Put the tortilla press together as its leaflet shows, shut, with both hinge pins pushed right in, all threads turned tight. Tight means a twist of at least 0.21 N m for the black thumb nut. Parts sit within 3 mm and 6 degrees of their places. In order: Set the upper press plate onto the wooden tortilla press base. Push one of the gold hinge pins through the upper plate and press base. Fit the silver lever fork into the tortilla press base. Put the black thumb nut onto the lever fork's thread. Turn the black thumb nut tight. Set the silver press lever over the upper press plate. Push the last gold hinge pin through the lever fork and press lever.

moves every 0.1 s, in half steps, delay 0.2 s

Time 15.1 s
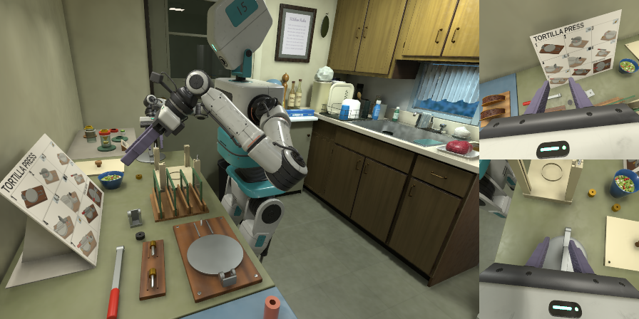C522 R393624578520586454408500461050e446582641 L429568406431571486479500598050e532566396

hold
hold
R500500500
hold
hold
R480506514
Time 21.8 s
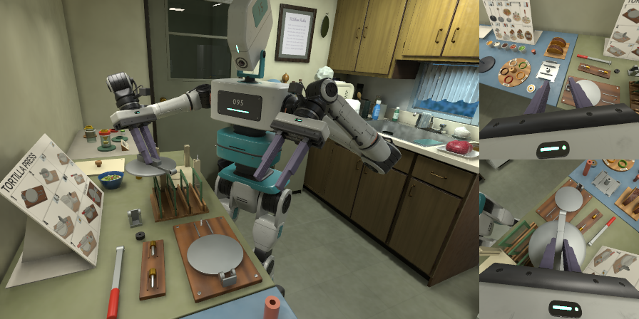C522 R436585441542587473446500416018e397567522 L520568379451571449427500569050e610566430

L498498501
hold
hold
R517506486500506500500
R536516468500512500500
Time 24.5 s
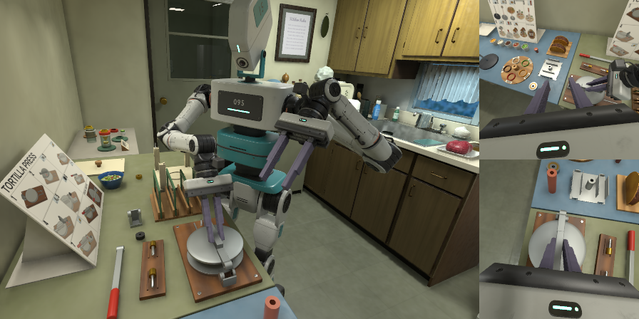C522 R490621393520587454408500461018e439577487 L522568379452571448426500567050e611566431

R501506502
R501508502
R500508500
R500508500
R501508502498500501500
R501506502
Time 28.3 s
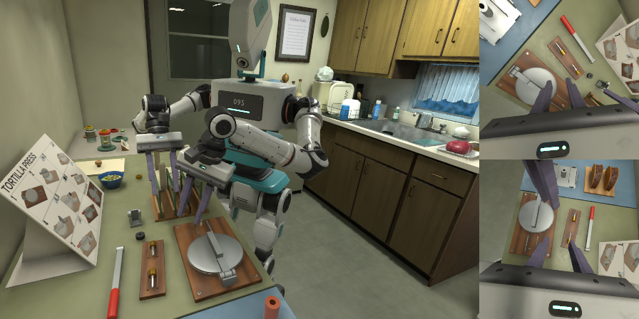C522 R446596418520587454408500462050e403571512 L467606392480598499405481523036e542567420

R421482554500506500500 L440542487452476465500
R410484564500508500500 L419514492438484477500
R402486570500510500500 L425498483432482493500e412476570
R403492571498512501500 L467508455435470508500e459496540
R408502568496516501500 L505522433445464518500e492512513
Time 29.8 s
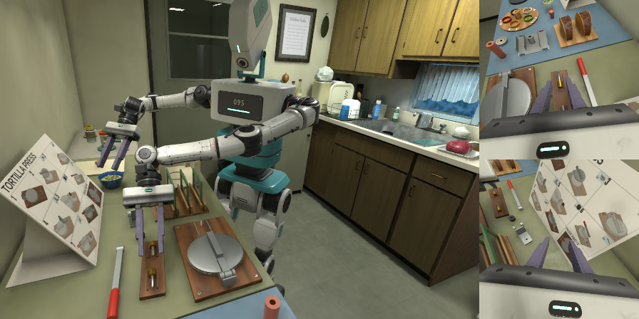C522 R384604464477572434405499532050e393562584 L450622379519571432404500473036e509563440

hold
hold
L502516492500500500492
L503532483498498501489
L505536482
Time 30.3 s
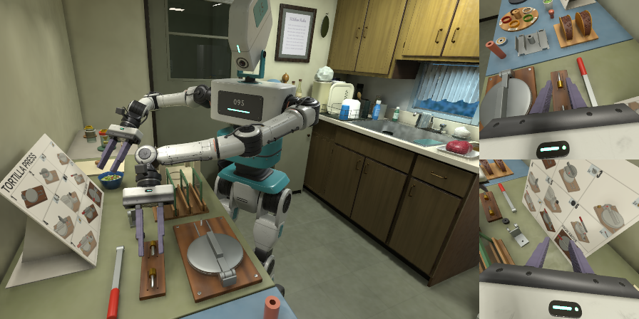C522 R383605465475571434406499535050e393562584 L450622379519571432404500473036e509563440

L504532485500500500500
L504530488
L502524489
L501514494
hold
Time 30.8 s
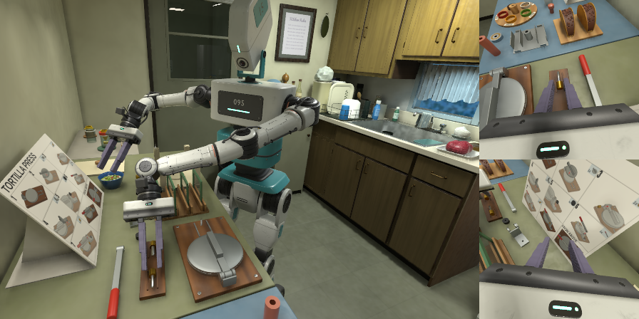C522 R383605465475571434406499535050e393562584 L451631375520571432404500472025e507567445

hold
L499500498500500500475
hold
L500500500
hold
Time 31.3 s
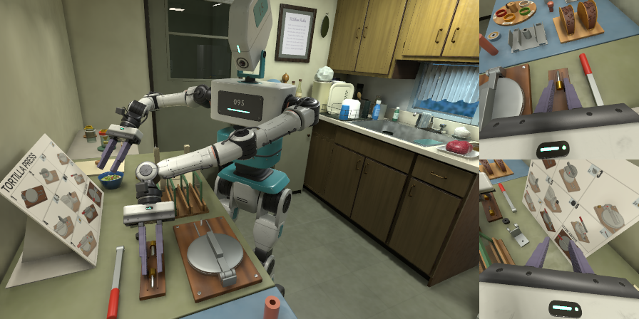C522 R383605465475571434406499535050e393562584 L451633374520571432404500472025e506567447

hold
hold
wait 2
L502478499500502500500
L504456499500504500500
L513458498500512500500
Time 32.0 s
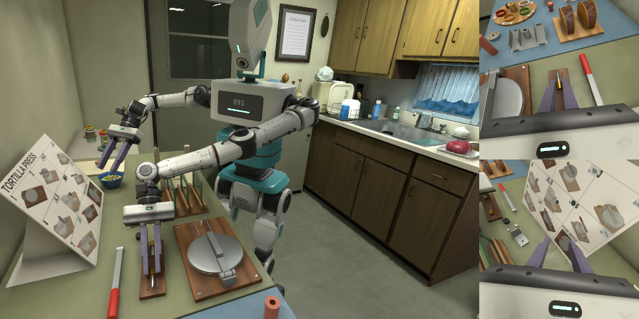C522 R383605465475571434406500535050e393562584 L451632374520571432404500472017e507567444

L520470498500520500500
L528478495500524500500
L535482495500532500500
L545488496502542499500
L550490495502548499500
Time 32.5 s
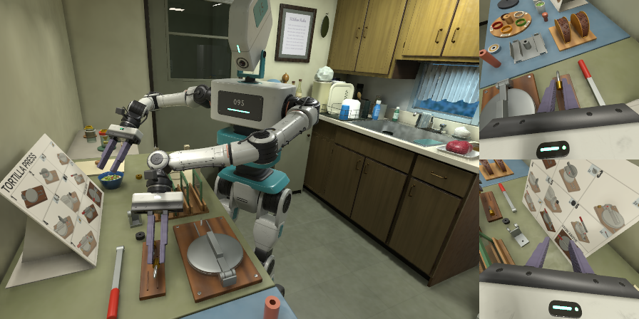C522 R383605465475571434406500535050e393562584 L456623373507570429401499489017e528563425

L560490495502556499500
L574488498500566500500
L585490504500568500500
R503498501500500500500 L592496510502566499500
R500500500 L595502515502562499500
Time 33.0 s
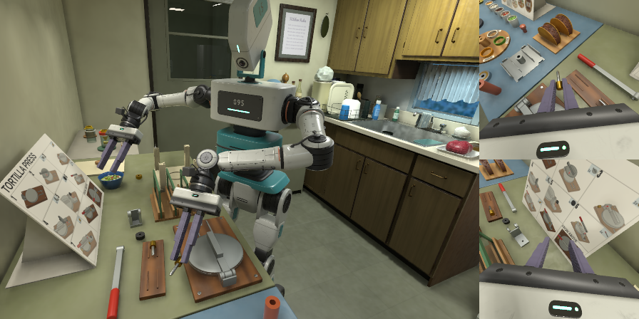C522 R383605465475571434406500535050e393562584 L473620372471570435409500541017e572558415

L600506519500556500500e650470550
L598510520500548500500e625466555
L594512520502540499500e598470554
L586514519502536499500e576478550
L573518515500532500500
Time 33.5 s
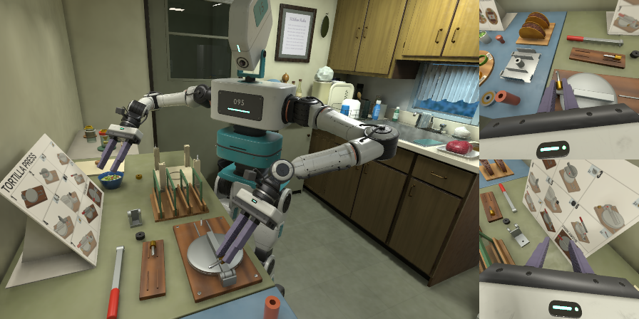C522 R384605465475571434406500535050e393562584 L500621377443571458441500581017e610551427

L560524510498526501500
L529532504500516500500
L503532498
L494520499
hold
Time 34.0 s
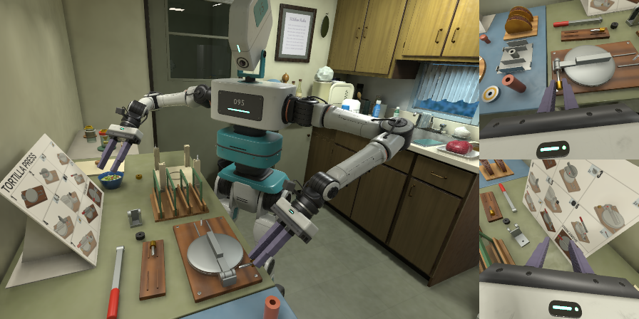C522 R384605465475571434406500535050e393562584 L515627380435570472460499592017e618550434

L501500502
hold
hold
L499500498
L496500498500502500500
L493500497
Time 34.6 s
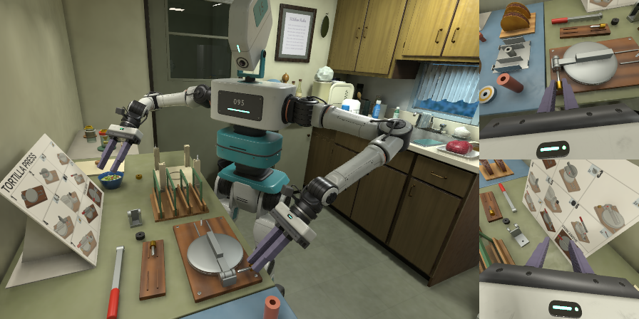C522 R383605465475571434406500535050e393562584 L514629380435571472460500592017e617550433

L492500496
L491500494
L489500495
L491500497
L492498496
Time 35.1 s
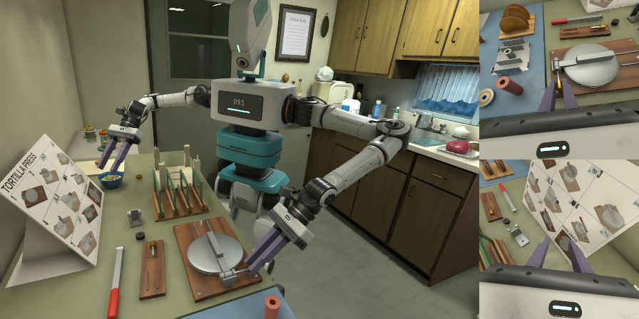C522 R383605465475571434406500535050e393562584 L512629379435571473461500592017e615550431

L491498497
L488498496
L484498494498500501500
L485500493
L485500493
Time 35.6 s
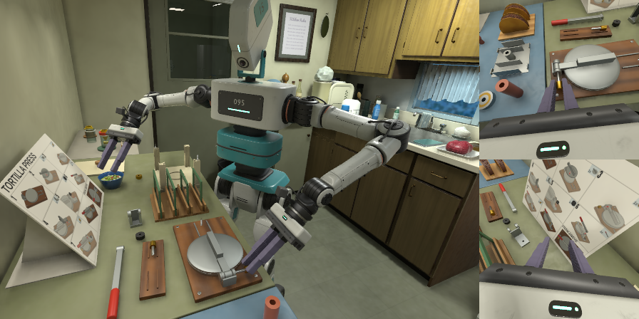C522 R384605465475571434406500535050e393562584 L511629378435571473461500592017e614550431

L487500495
L487500495
L487500495
L487498495
L484498494
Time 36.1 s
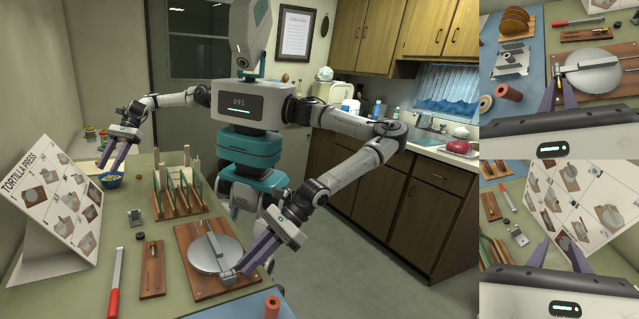C522 R384605465475571434406500535050e393562584 L508629377435571473461500592017e612551429

L484498494
L484498494
L487498495
L487498495
L485498496
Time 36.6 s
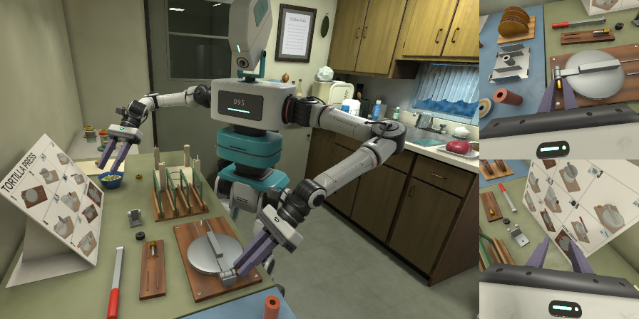C522 R384605465475571434406500535050e393562584 L505629376435571473461500592017e610551427

L484498494
L484498494
hold
L499502498500500500500
L497500499498500501500
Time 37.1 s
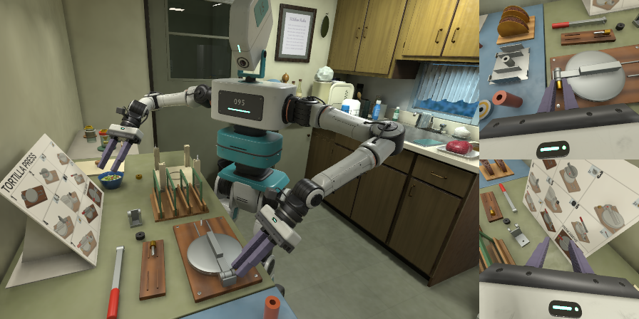C522 R384605465475571434406500535050e393562584 L504629375436572473461500592017e608551426

hold
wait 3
L500500500500500500500
hold
hold
hold
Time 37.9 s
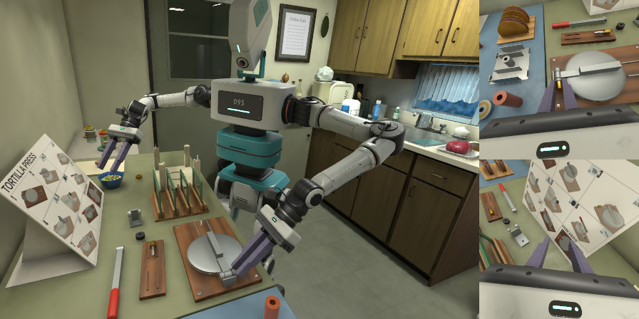C522 R383605465475571434406500535050e393562584 L504629375436572472461501592017e608551426

L500500500500500500511
hold
hold
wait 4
Re497486499
Re496476501
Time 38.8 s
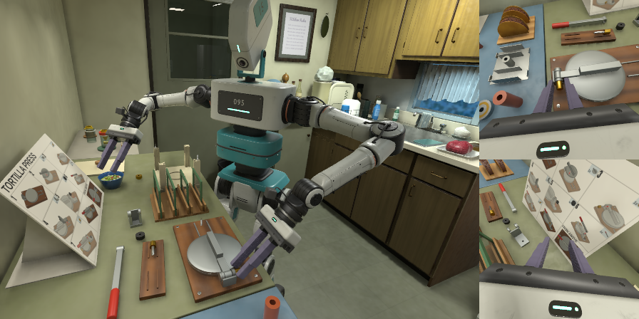C522 R383605465475571434406500535050e393562584 L504629375436572472461501592028e608551426

Re496472501
hold
Re497482499
hold
Re497482499
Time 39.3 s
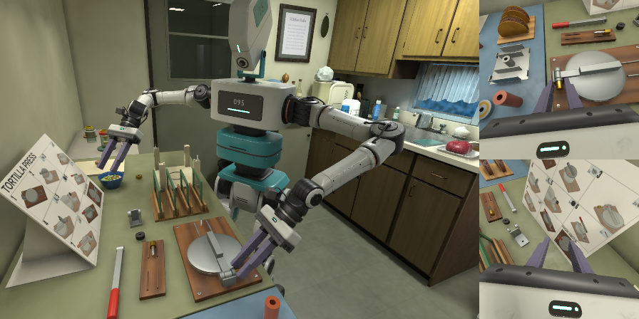C522 R384605465475571434406500535050e392556584 L504629375436572472461501592028e608551426

hold
Re497484499
hold
Re497488499
hold
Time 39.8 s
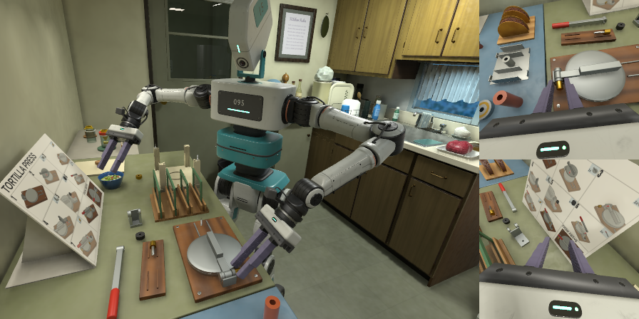C522 R383605465475571434406500535050e392553584 L504629375436572472461501592028e608551426

hold
hold
R519510482504484499505e492500481 L508480504499500503500
R540522463510468500515 L520456508499498503505
R558528443516454501500 L534440511499490503500
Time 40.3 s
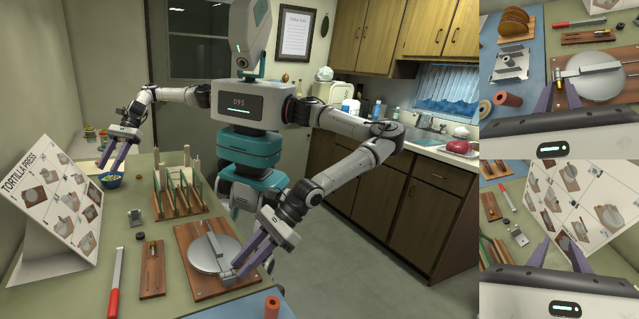C522 R384605464476571434406500534050e391551584 L504629375436572473461500592028e608551426

R572538431518444502508 L543436514501478502517
R579536424517440500500 L551436514501464502500
R580536426517444500500 L553438510501452502505
R577532428516448501500 L545448506501456502500
R572528431514454503500e508512388 L536462502501466502500
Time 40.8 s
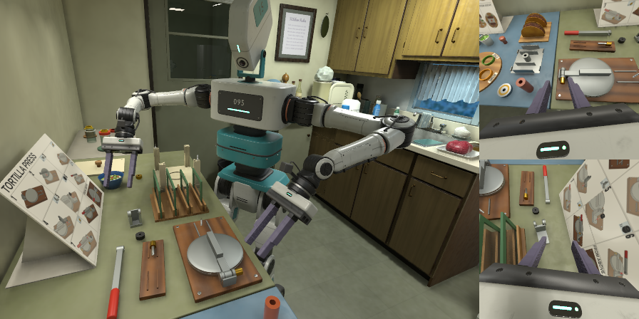C522 R404615445509582443402498481066e387558557 L517610379444570456438499579050e623548438

R556522444511464502500 L520480501500480500500
R539514461508474502500
R519508482 L498500501500500500500
R507502495500496500500 L498502501
hold
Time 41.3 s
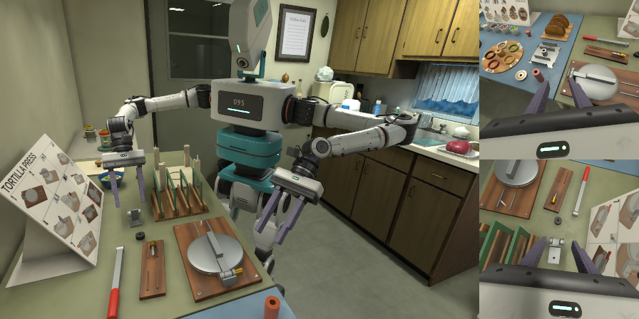C522 R418621432524587457412500453066e389561535 L522605379451570448426499568050e625547441

hold
hold
hold
R504518495
R509534492500502500500
R512538492
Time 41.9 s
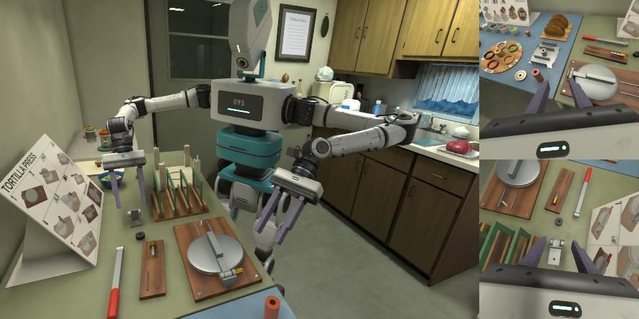C522 R418621432524587456412500452066e389561536 L522605379451570448426499568050e625547441

R509534492
R507530493
R504526495
R501516497
hold
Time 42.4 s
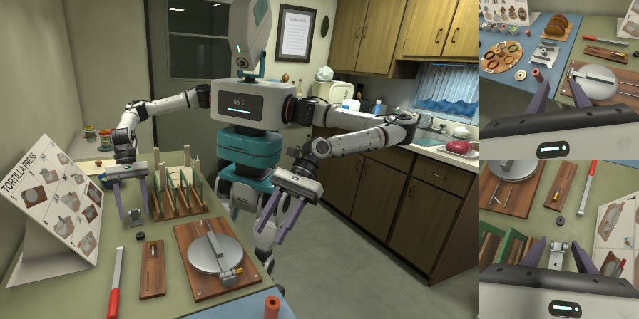C522 R420630430524587456412500453066e391565533 L522605379451570448426499568050e625547441

hold
R500498500500500500460
R500500500500500500460
R500500500498500501460
R500500500
hold
R500500500502500499460
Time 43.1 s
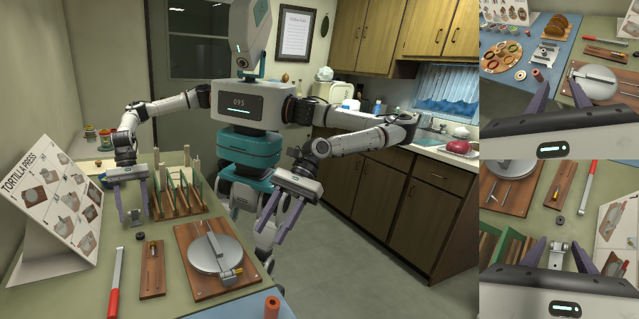C522 R420632429523587456412500453060e391566533 L522605379451570448426499568050e625547441

R500500500502500499490
R500500500500500500490
R500500500500500500490
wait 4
R502476499
R505454494
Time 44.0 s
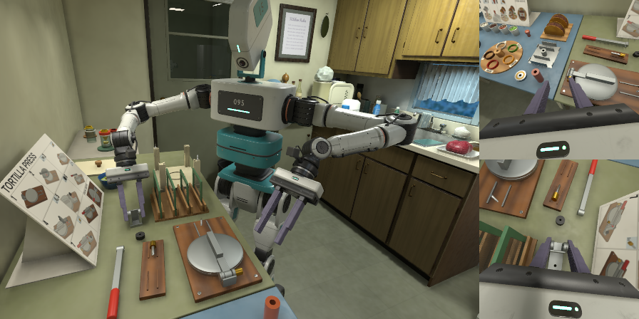C522 R420631429524587456412500453040e391566533 L522605379451570448426499568050e625547441

R519448475
R538454457500502500500
R558462436500504500500
R574468425498504501500
R587476433498504501500
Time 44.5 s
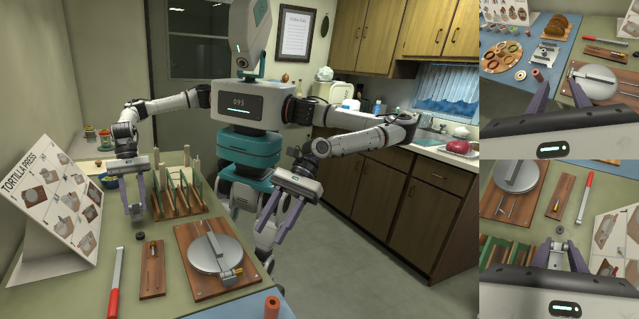C522 R425622424524587456411500454040e392562527 L522605379451570448426499568050e625547441

R594478453498506501500
R601484481500506500500e530486452
R609488503500504500500
R615494518500504500500
R615496526
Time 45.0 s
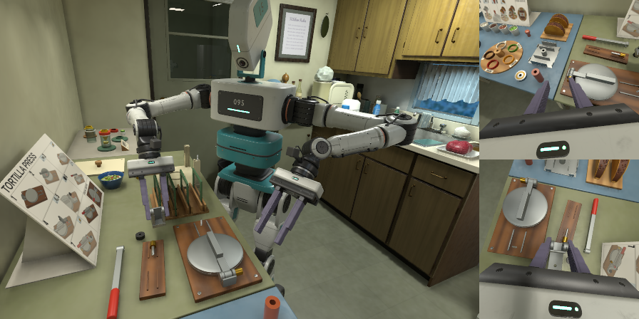C522 R452615410520587455409500458040e404559506 L522605379451570448426499568050e625547441

R605500525501502497500
R585508522501502497500
R553522514
R523528506
R507520503500500500500
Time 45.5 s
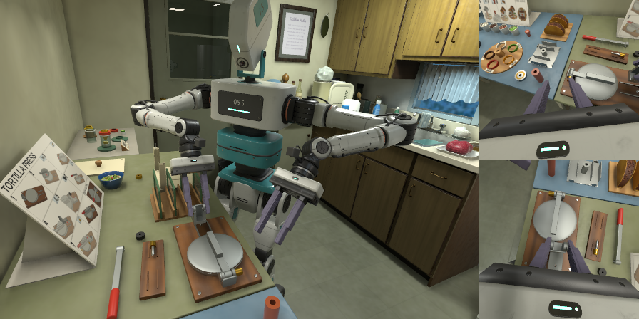C522 R477615415520587454408500461040e410560499 L522605379451570448426499568050e625547441

R501508502
hold
hold
hold
R500500500
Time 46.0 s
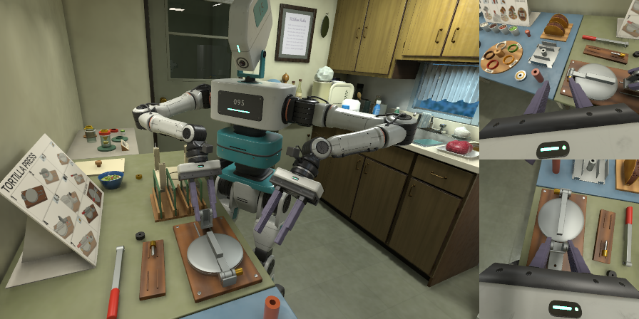C522 R480620416520587454408500461040e412562498 L522605379451570448426499568050e625547441

R500506500
R500510500
R500510500
R500510500
R501510502499502503500
R501510502497500507500
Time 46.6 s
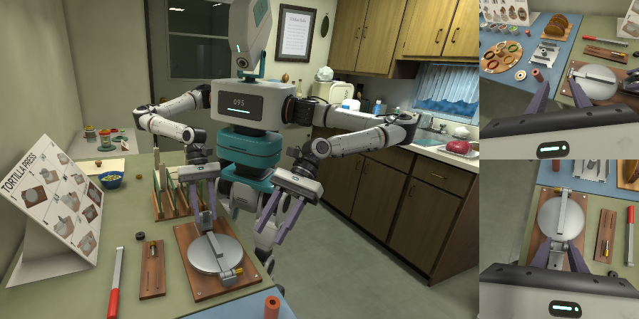C522 R480622416520587454408500461040e412563498 L522605379451570448426499568050e625548441

R501510502496500508500
R501510502497500507500
R501510502497500507500
R501510502497500507500
R501508502
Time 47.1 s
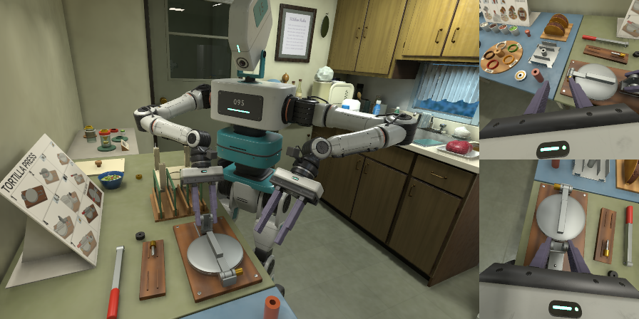C522 R481625416515586452408494461040e413564497 L522605379451570448426499568050e625548441

R500506500
R503504501
R504502502502500499500
R501504502503500493500
R500506500505500489500
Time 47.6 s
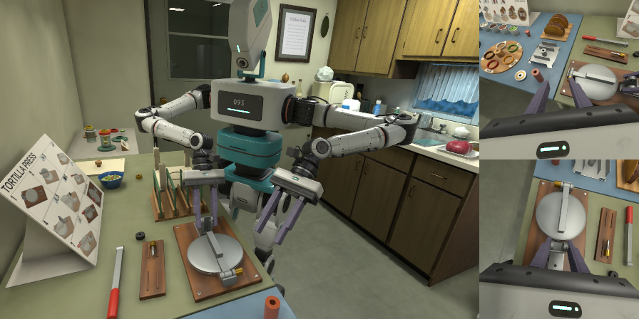C522 R481627416512586451408491461040e414565497 L522605379451570448426499568050e625548441

R498508501505500489500
R497506499503502491500
hold
R500504500502500499500
hold
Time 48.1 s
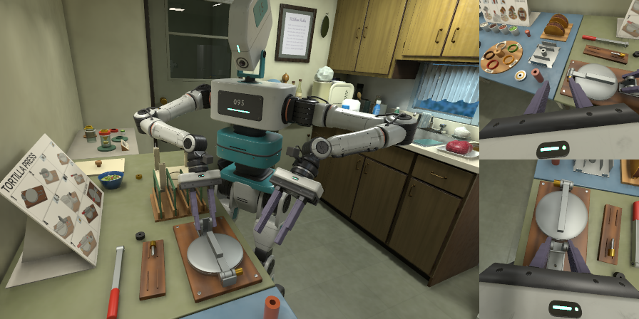C522 R480628416519586453408500461040e413566499 L522605379451570448426499568050e625547441

hold
R500500500500500500500
hold
hold
hold
R500500500500500500516
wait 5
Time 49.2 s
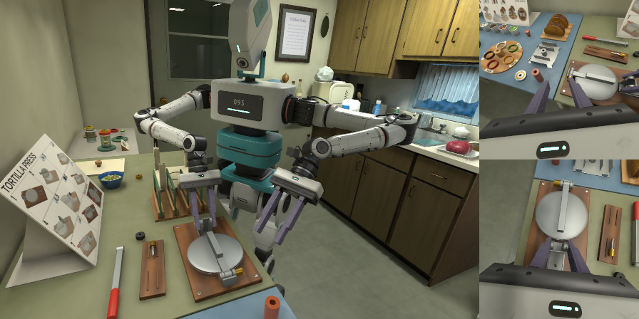C522 R480628416519586453408499461040e413566499 L522605379451570448426499568050e625548441

hold
hold
R500476500502500499500
R496454501503498501497
R474454501509488506500
R447466500516478513500
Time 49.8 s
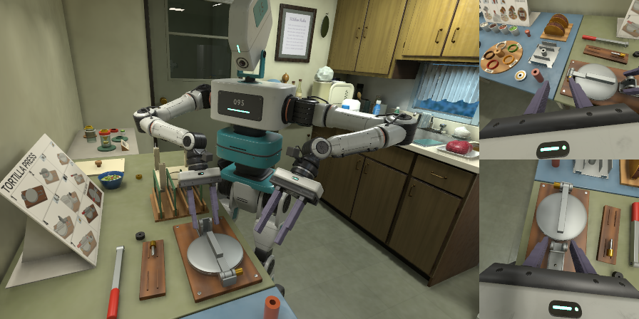C522 R480623416519587454408500461056e412564498 L522605379451570448426499568050e625547441

R412486500525466522500
R382508498531458527496
R380518498530456526500
R381522497526462524500
R386524493524466520500
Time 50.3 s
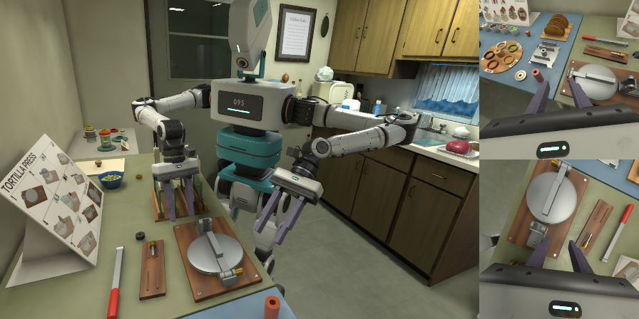C522 R456621416513597481426497433050e413554496 L522605379451570448426499568050e625548441

R392524491520470518500
R415518493515478514500
R441512495510486510500
R471506496503492508500
hold
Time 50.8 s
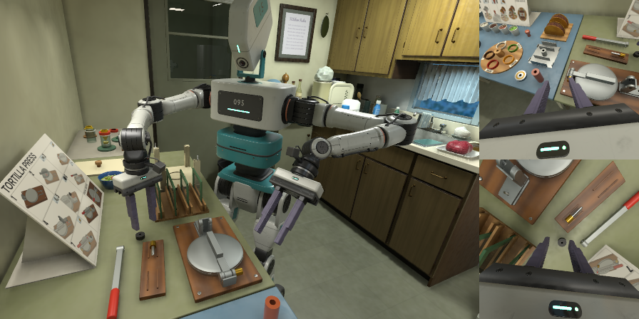C522 R431626415502600500444501417050e421553489 L522605379451570448426499568050e625547441

R497500499
hold
hold
hold
R499518498
R497534499
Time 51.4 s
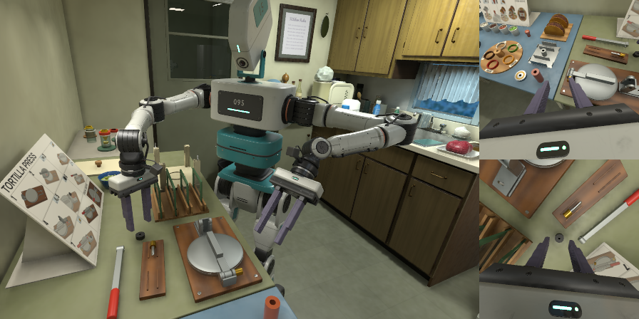C522 R429626415500600500445500416050e422553489 L522605379451570448426499568050e625547441

R498540501
R500536500
R499530498
R500526500
R500516500
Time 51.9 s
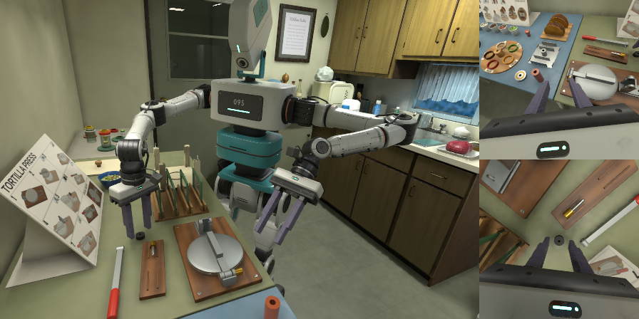C522 R429635414500600500445500417050e423558489 L522605379451570448426499568050e625547441

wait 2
R500500500500500500460
R500500500500500500460
R500500500500500500460
hold
R500500500500500500460
